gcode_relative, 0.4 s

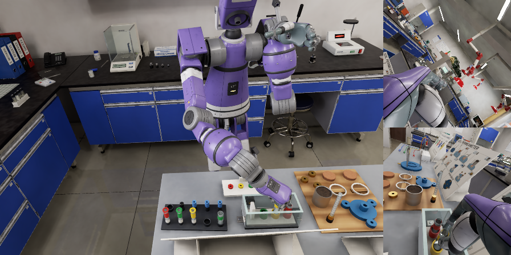R 593 -25 953, -16 20 -97, 70 72 3, 7, tips 16 31 124, 16 61 125, 7 45 63, -10 42 56. L 456 4 1467, 68 -73 7, -73 -68 -4, 96, tips 15 12 123, 21 -106 124, 4 -106 125, -13 -107 122. Base. Camera 1079 -380 1670, -81 13 -58, 20 98 -7

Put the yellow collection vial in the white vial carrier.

T1 G91 G1 X0.0 Y-0.2 Z-4.4 A0.0 B0.0 C0.0 S0.0
